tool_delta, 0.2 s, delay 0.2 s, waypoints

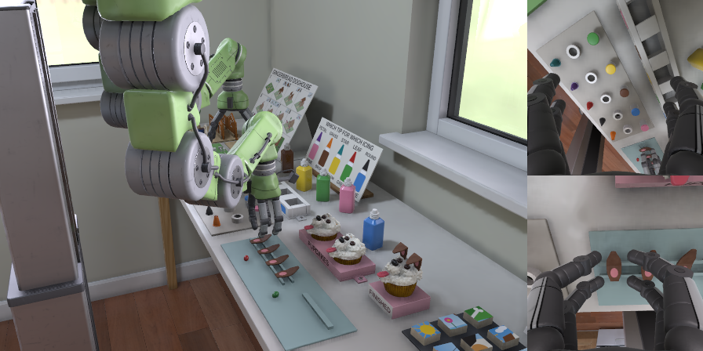R -10 595 1133, 1 100 -1, 35 -1 -94, 30, tips 18 -23 146, 18 23 147, -18 23 146, -18 -23 146. L -99 472 1495, 0 100 0, 99 0 -16, 126, tips 18 74 147, 18 -74 147, -18 -74 147, -18 74 147. Base. Camera 639, -1 37 93, 100 2 0

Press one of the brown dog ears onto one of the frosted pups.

R498499519500500501501t500500500i500500500m500500500r500500500 L499500500500500501500 B501501500
